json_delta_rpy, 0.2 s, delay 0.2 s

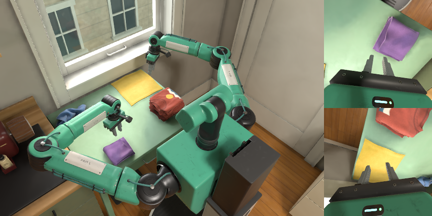R 729 -268 912, -1 21 -98, -53 83 18, 46. L 516 126 844, -1 -2 -100, -25 97 -1, 28. Base. Camera -249 470 1912, 51 -44 -74, -64 -77 1

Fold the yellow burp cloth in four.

{"right": {"position": {"x": -0.8, "y": -0.6, "z": -1.9}, "rotation": {"roll": 0.1, "pitch": -0.2, "yaw": 1.1}}, "left": {"position": {"x": 15.3, "y": -15.5, "z": 1.1}, "rotation": {"roll": -0.7, "pitch": 0.3, "yaw": 4.4}}}
